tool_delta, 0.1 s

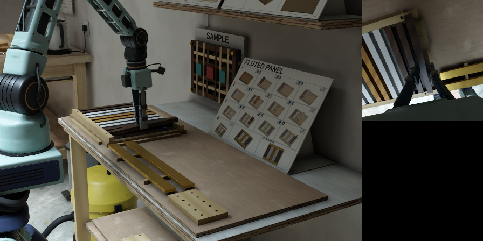R -132 484 1589, 6 100 2, 49 -1 -87, 19. Base. Camera 1418, 0 29 96, 100 0 0

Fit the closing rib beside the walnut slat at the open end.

R498500505500500500489
